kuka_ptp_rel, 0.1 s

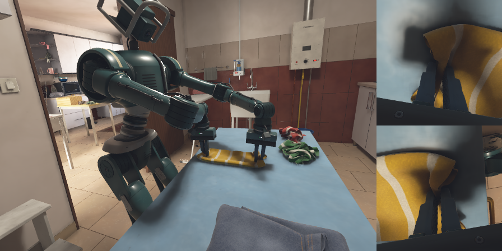R joints 68 2 -102 101 -118 83 14, 298 74 816, 7 0 -100, -100 -1 -7, 7. L joints 67 12 -82 59 72 -85 -43, 533 71 815, -7 1 -100, -100 0 7, 11. Torso joints 416. Base. Camera 574 -694 1172, -40 88 -25, 91 40 -8

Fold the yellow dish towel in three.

R: PTP_REL {A1 0.72, A2 -0.20, A3 0.74, A4 0.87, A5 0.43, A6 1.16, A7 1.09}
R: GRIP(0.3)
L: PTP_REL {A1 0.83, A2 -0.21, A3 0.72, A4 -0.57, A5 1.11, A6 -1.86, A7 -0.14}
L: GRIP(6.0)
